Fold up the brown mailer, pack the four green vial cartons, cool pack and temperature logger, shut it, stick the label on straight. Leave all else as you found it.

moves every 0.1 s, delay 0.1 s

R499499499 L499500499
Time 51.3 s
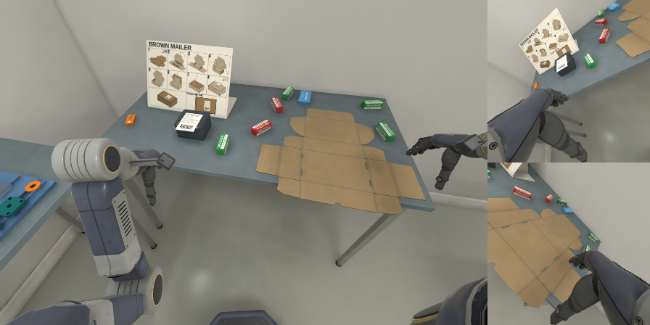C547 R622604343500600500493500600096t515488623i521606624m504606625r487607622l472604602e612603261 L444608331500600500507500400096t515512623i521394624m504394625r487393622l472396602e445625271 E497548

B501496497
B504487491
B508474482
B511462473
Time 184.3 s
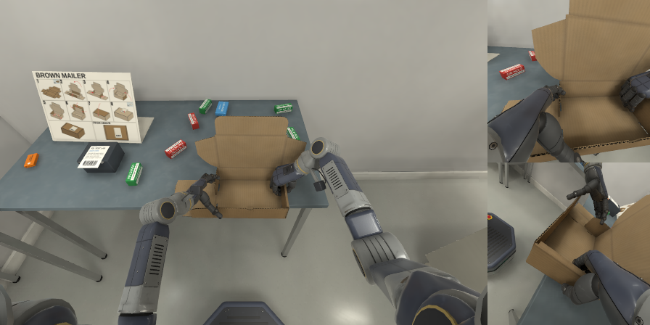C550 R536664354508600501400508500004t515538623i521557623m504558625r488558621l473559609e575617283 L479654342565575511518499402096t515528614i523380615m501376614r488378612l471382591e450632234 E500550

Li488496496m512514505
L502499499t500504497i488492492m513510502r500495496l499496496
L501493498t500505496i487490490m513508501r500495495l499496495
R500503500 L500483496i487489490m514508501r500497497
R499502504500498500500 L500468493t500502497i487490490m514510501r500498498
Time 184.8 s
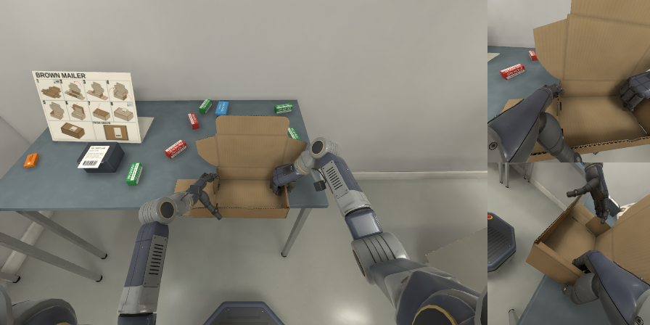C550 R536664354508600501400508500005t515538623i521557623m505557625r488558621l472559609e575617283 L479651341565575511518498402096t515533610i522376611m501372611r487373608l471379588e450632234 E500550

R499502508499497500500 L500461489i487491491m515511503
R499503506499498500500 L501473492i486490491m515513504
R500504502t500519492i500496498m500493497r500499500l500499500 L501490497i486490491m516514505
R501504499500500499500 Li486489490
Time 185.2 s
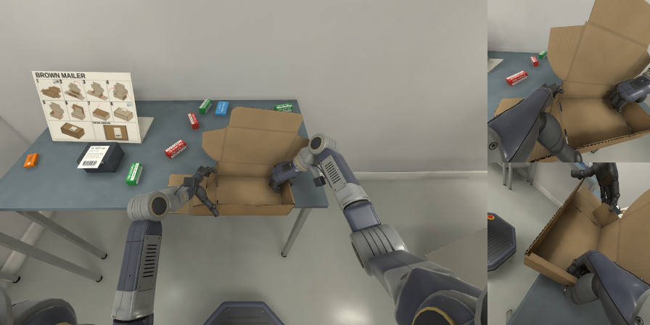C550 R536664356507600500400507497005t515537624i521556623m505558625r488559621l472559609e574615287 L479641338565575510518498402096t515534608i522376611m501370609r487372607l471380589e450632234 E500550

L500498499i486489490m517515506
Lm517516506
Li485488489m518517506
Lt501500501i499498499m503502502
Lt516489507i500497498m503501502
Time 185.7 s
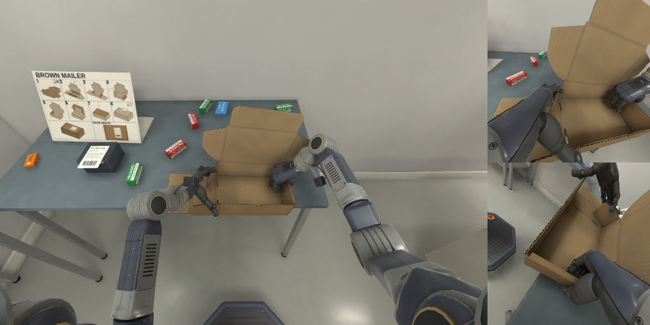C550 R536664357507600501400507496006t514537623i521556623m504558624r487559621l472558609e575614287 L479641338566575510517498402096t515533609i522376611m501370608r487372607l471380589e450632234 E500550

Lt548461508i501493496m503494502r499497499l499498497
Lt563429495i502485490m502484498r498492497l496498498
Rt502519493r500498499 Lt547406472i503484488m503480492r496486493l492497497
Ri499493498m500492497l500499500 Lt502405460m501488495r496487492l491497496
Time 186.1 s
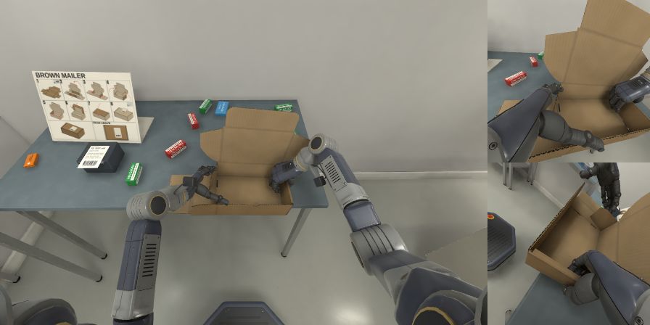C550 R536665357507600501400507496005t515539623i521558623m504558625r487559621l472558609e574614287 L479640338566574510517498401096t575481613i524364604m503356608r486366604l469379588e450632234 E500550

Lt476432467i502495495m501496498r497493495l493499498
Lt479468483i500498498m501498499r499499499
Lt486493499i497509510m500506506r500503502l498498497
Lt493511510i491539527m499541522r501521514l500507506
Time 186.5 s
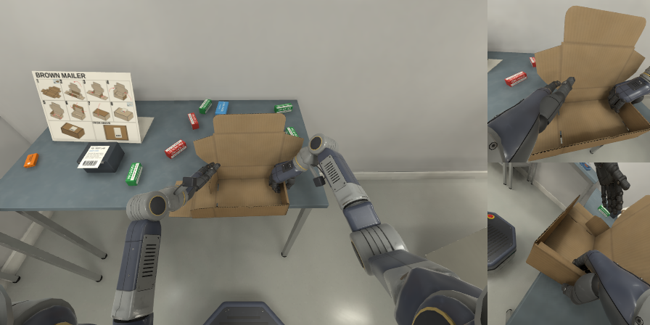C550 R536664357507600501400508496004t515538623i520558623m504558625r487559621l472558609e574614287 L479640338566574510517498401033t565400574i527357597m504348603r482356598l461378587e450632234 E500550

Lt487526515i491570529m500589509r504571517l505542518
Lt478538509i495579515m502593470r507596483l514575499
Lt467544496i499551502m503560453r506574455l516570465
Lt476531493i500523497r504530457l504537457
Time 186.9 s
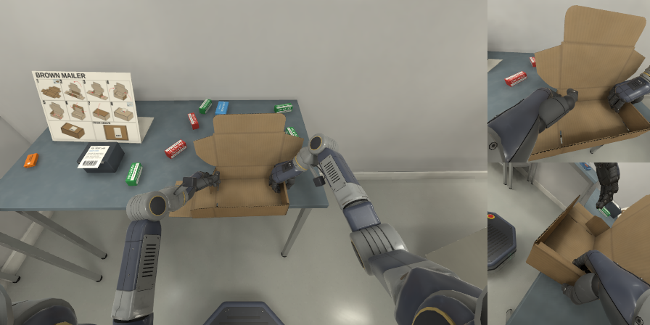C550 R536664357508600500400508496004t515538623i520558623m504558625r487559621l472558609e574614287 L479640338566574510517498401000t547423589i516424629m504437612r486430614l473424604e450632234 E500550

Lt486518496r501505480l504508476
Lt494505499i500503499m500501494r500501493l503500492
L504498499501500501500t497502498i501506498r500500495l502499496
L521488500504503507500t498501498
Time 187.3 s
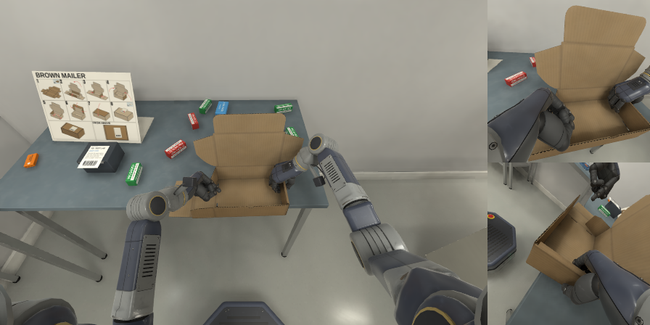C550 R536664357508600500400508496004t515538623i520558623m504558625r487559621l472558609e574614287 L479640338566574510517498401000t523455582i517448626m506456578r490461570l476462563e450632234 E500550

L541478500507505513500m500500499r500499498
R501504498 L552478499509506516500i500502500
L555485498510506517500i500500501
L556492498510506516500
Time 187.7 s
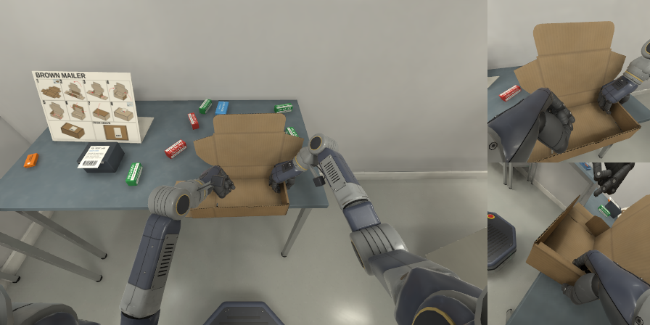C550 R536665357508600500400508496004t515538623i520557623m504558625r487559621l472558609e574614287 L497633338551585514508511401000t521456580i517452625m506456575r490460566l478461559e449632242 E500550

L556497498510506516500
L556501498510506516500i500501500
L555504498510506516500i500502500
L549514501509506516500i500501500
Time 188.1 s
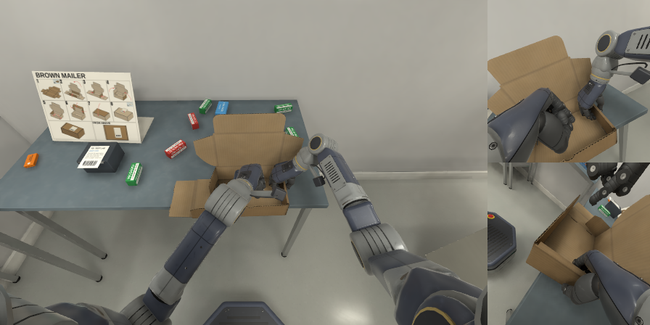C550 R536664357508600501400508496004t515538623i520557623m504558625r487559621l472558609e574614287 L518632339533592522496524403000t521456580i517452624m506456575r490460566l478461559e451631253 E500550

L541521503509505515500i500499500
Rt501517494 L523516502506503509500
hold
hold
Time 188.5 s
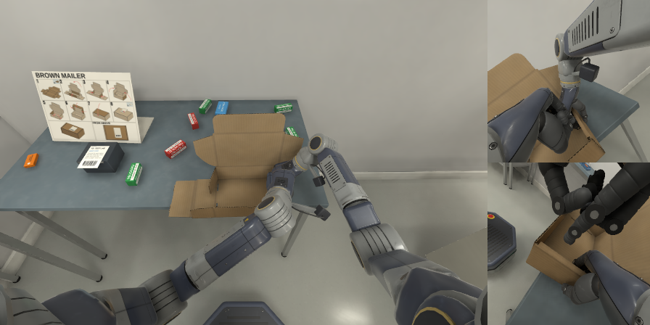C550 R535664357507600500400507496004t515539623i520558623m504558625r487559621l472558609e574614287 L534639340515594531484533407000t521456580i518454624m506456575r490460566l478461559e457628263 E500550

L498500499i499498501
L499502500500500500500
L500511502
L500519504
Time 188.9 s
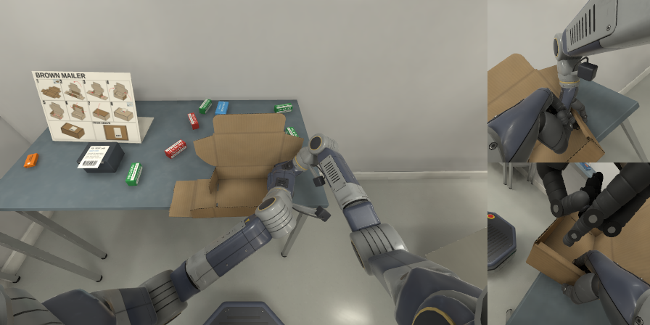C550 R536664357508600501400508496004t515538623i520558623m504558625r487559621l472558609e574614287 L534640340515594531484533407000t521456580i517453624m506456575r490460566l478461559e458628263 E500550

L500517503
L499512500
L499510499
L499511499
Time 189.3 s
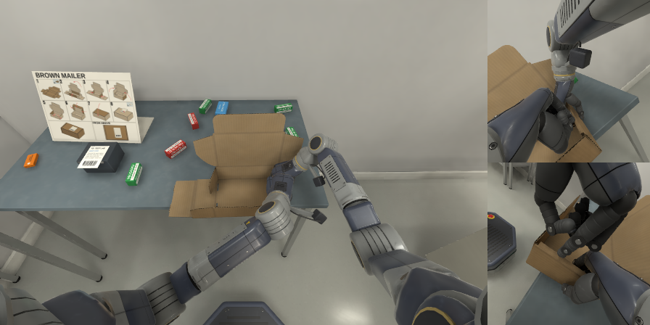C550 R536664357508600501400508496004t515538623i520558624m504558625r487559621l472558609e574614287 L534646342516594532484534407000t521456580i517452624m506456575r490460566l478461559e457629261 E500550

L499514499
L499516499
L499518499
L499520499
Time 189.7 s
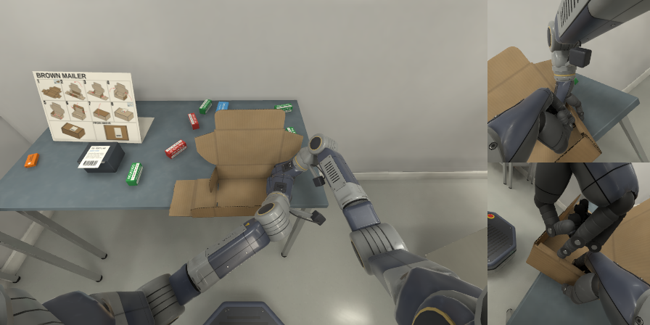C549 R536665357508600501400508497005t514538623i520558624m504558625r487559621l472558609e574614288 L535647342517593533484536408000t521456580i517453624m506456575r490460566l478461559e457629261 E500550

Li500498501
hold
hold
L498519499i499497501
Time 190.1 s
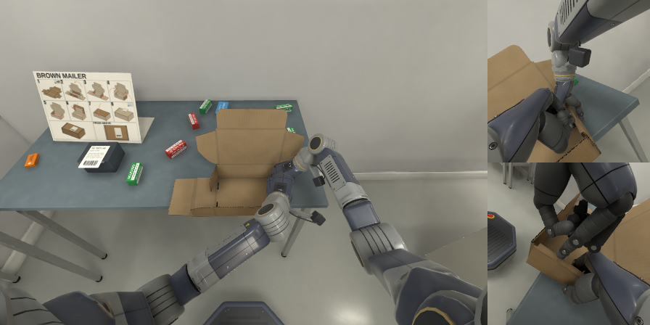C549 R536665358508600501400508497005t514538623i520558624m504558625r487559621l472558609e574614288 L535647343517593533484536408000t521456580i518453624m506456575r490460566l478461559e457629262 E500550

hold
hold
R500502498t501509497i500496498m501495498r500499500
R500500498t501500500i500499500m500499500r500499500l500499500
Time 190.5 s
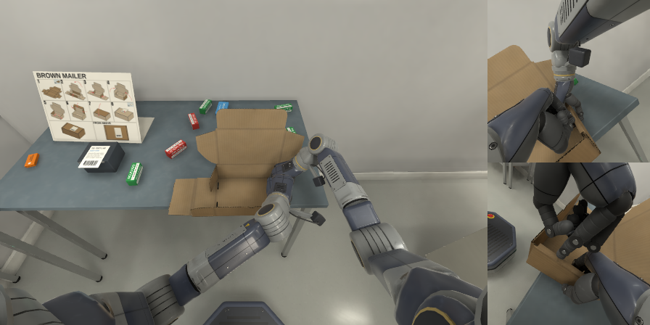C549 R536665358508600501400508497005t514538623i520558624m504558625r487559621l472558609e574614288 L535647343517593534484536408000t521456580i517453624m506456575r490460566l478461559e457629262 E500550

R500499499t500499500i500502500m500501500r500502500l500502500
R501499499t500498500i500503500m500503500r500503500l500503500 L498518499
R501499499t500497500i500504500m500504500r500505500l500505500 L498512498
Rt501491500i500508501m500508500r500508500l501509500 L498504496i499497501
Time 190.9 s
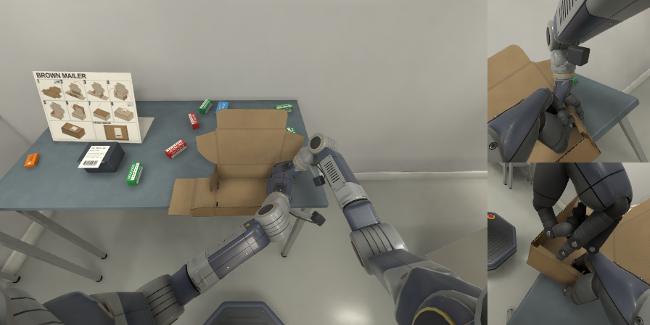C549 R536664357508600500400508497010t514536624i520560624m504561626r487561621l472560609e575614288 L535647342517593533484536408000t521456580i517452624m506456575r490460566l478461559e457629261 E500550

Rt501491500l500508500 L499493496
Rl500508500 L500484496
Rr500501501l500504500 L500484496i500501500e500496507
Rt500498501r500501501 Li500502499
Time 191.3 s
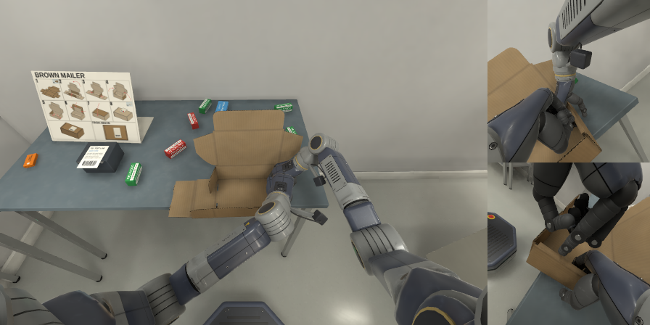C550 R536664356508600500400508497025t515527624i520567625m504568626r487568621l472569609e574614286 L534644340515594531484533407000t521456580i517450625m506456575r490460566l478461559e457629261 E500550

Ri500501501 L499498498
Li500501500
hold
Li500501500
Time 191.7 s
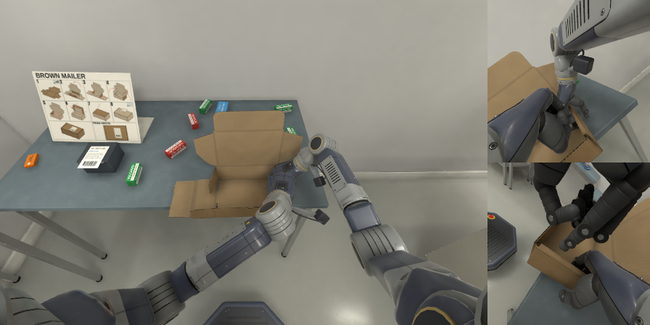C550 R536664356508600500400508497028t515525625i520568625m504568626r487569622l473571609e574615287 L534642340515594531484533407000t521456580i517452624m506456575r490460566l478461559e457628262 E500550

hold
R499499500
hold
hold
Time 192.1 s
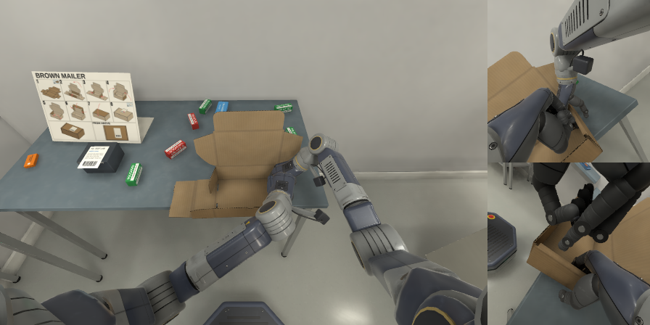C550 R536664356508600500400508497028t515525625i520568626m504568626r487569622l473571609e574614287 L534642340515594531484533407000t521456580i517452624m506456575r490460566l478461559e456628262 E500550

hold
L483487495499506502500
L465475491498512503500
L454477492498514503500
L451486495498514503500
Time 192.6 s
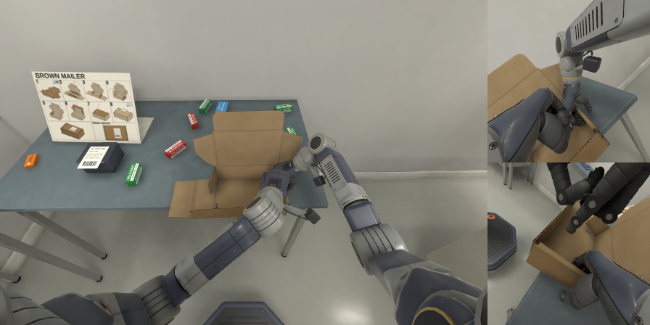C550 R536664356508600500400508497028t515525625i520568626m504568626r487569622l473571609e574614287 L525636337516595527472531409000t521456580i517453624m506456575r490460566l478461559e451630255 E500550

L450492497498513504500
L450495498498513504500
R500500499 L449496499498514504500
L449496500498514504500
